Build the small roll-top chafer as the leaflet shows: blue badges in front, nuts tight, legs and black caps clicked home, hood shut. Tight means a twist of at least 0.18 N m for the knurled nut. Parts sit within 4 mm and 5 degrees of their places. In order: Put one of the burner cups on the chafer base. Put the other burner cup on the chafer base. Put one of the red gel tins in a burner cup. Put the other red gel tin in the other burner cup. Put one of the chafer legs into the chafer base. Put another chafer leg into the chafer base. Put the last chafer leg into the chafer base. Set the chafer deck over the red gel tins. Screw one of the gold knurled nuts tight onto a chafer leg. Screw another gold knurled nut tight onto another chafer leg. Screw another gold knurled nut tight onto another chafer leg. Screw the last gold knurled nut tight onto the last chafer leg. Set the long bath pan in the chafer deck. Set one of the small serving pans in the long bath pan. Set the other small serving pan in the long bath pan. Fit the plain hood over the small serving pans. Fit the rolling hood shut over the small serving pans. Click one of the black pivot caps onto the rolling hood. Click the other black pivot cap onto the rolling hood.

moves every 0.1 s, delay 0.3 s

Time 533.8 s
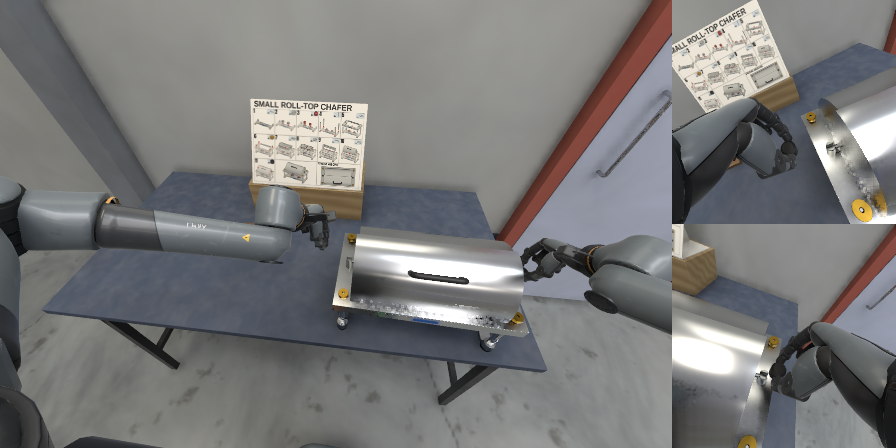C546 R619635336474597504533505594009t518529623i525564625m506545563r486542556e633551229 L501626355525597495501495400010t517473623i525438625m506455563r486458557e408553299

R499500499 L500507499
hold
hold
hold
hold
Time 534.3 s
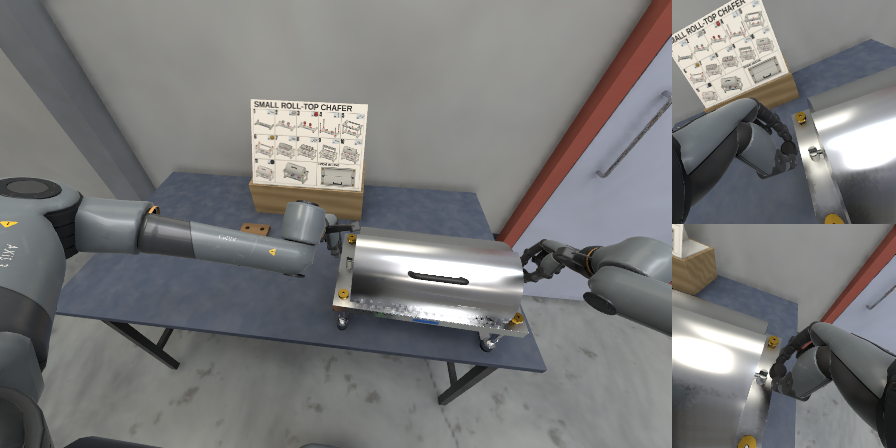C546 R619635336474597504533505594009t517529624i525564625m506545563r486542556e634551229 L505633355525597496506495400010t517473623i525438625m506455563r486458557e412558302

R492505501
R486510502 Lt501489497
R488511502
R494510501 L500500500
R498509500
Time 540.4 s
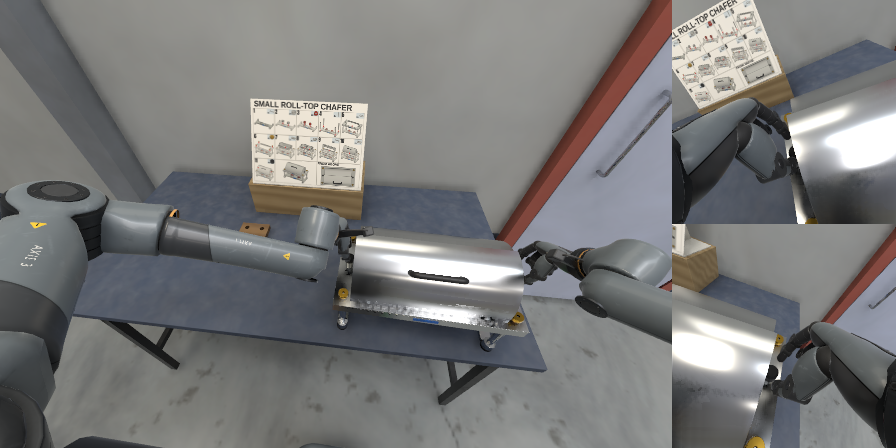C546 R617636336474597504533505594017t516524623i526571625m506544566r487542558e633554229 L511634354526597496506495400019t517479622i526431625m506456566r487458559e417561304

R515453491499493493500m500500503 L500449500t500502500i500497500m500499503r500500502
R515451491499493493500t500496500i500503500 L500447500500499500500t500504500i500496500e495471496
R516452492499493492500i500503500m500500501r500500501 L500449500i500498500e498472496
R516452492499493492500t500496500i500503500 L500455500t500504500i500497500e499477496
R515453492499493493500i500503500 L500464501
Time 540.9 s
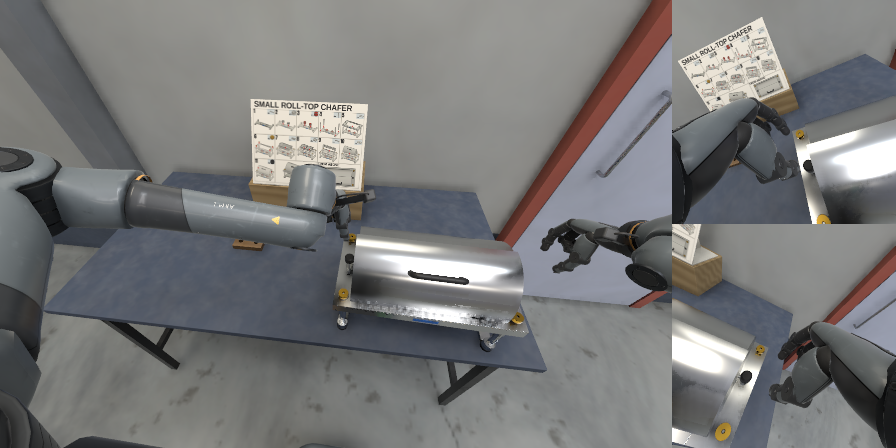C546 R625614333485599502524502597025t516518623i526575625m506544574r487541566e631535225 L510610354526597496505495400027t517483623i526424625m506456574r487460566e413549303

R513458494500494494500t500497500 L500479501i500498500
R510467495500496495500 L500493500
R506482497499498497500
hold
R501500500
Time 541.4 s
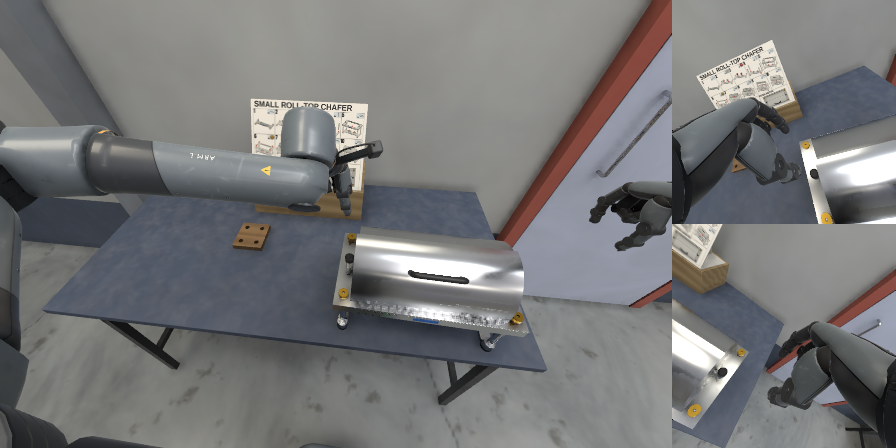C546 R634588329499600501512499599032t516513623i527579625m506544575r487541567e623518217 L510591354526597497506495400033t517487623i527420625m506456574r487460566e412537301

hold
R500500500
hold
hold
hold
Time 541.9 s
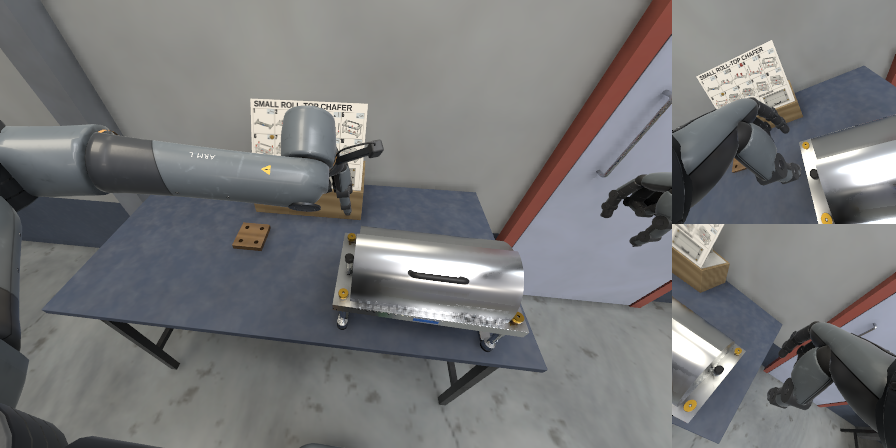C546 R634586328500600500511500599033t516512623i527579625m506544575r487541567e623517217 L510591354525597496506495400033t517487623i527420625m506456574r487460566e412537301

hold
hold
hold
hold
hold
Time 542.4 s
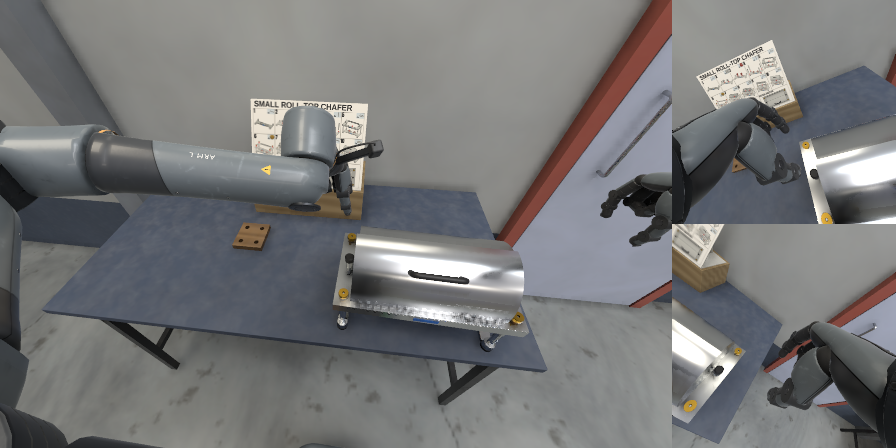C546 R634586328500600500511500599033t516512623i527579625m506544575r487541567e623518217 L510592354525597496506495400033t517487623i527420625m506456574r487460566e412537301

L500500500
hold
hold
hold
hold
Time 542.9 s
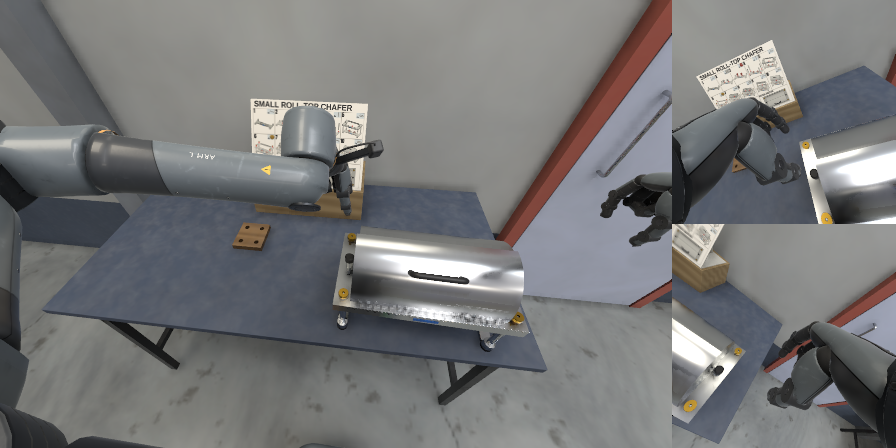C546 R634586328500600500511500599033t516512623i527579625m506544575r487541567e623518217 L510592354525597496506495400033t517487623i527420625m506456574r487460566e412537301

done
